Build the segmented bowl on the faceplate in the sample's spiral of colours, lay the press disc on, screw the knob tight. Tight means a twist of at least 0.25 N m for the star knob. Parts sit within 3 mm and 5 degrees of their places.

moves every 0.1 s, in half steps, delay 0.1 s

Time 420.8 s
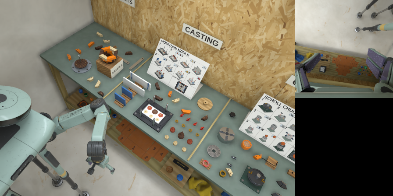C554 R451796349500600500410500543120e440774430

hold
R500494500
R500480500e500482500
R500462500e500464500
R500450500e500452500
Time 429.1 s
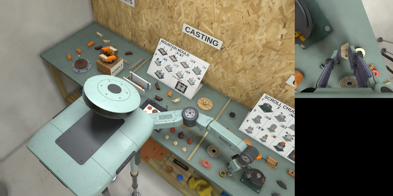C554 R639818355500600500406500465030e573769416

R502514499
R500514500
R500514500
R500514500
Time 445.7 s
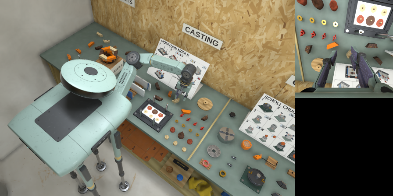C554 R573788464499600500416499554040e499749502

R632534456501536497500
R629538458501534497500
R621546460501534497500
R613558463501532497500e585530417
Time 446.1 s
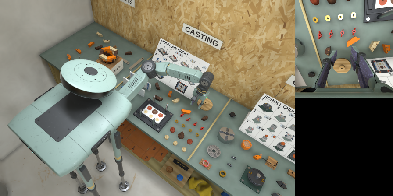C554 R600795455499600500432500573040e522756486

R591564472501524497500e562530433
R557562486501514497500e536530463
R527558495501508497500e515526491
R512550500
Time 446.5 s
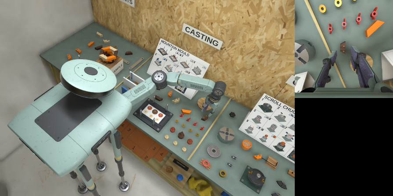C554 R615807449499600500444500583040e531762476

R503538501
R501530502
R501520502
hold
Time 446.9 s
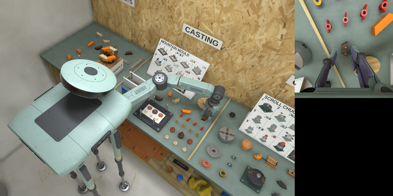C554 R616815449500600500445500583040e531764478

hold
hold
R497508499
R497520499
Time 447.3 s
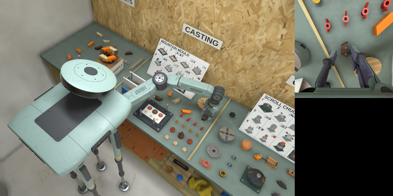C554 R616816449500600500445500583040e531765478

R497530499500498500500
R498532501500498500494
R500526500
R500516500
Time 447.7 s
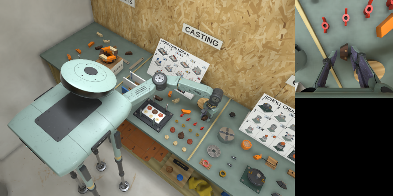C554 R616822449500600500444500583040e531767480

hold
hold
R500500500
R500500500500500500475
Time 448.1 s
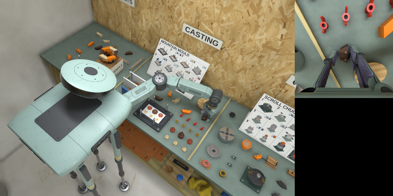C554 R616822449500600500444500583033e531768480

hold
hold
hold
hold
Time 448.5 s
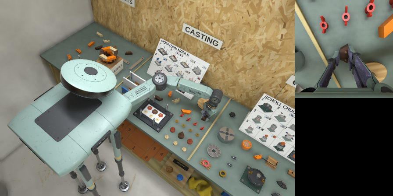C554 R616822449500600500444500583022e531768480

hold
hold
hold
R500486500
R500466500
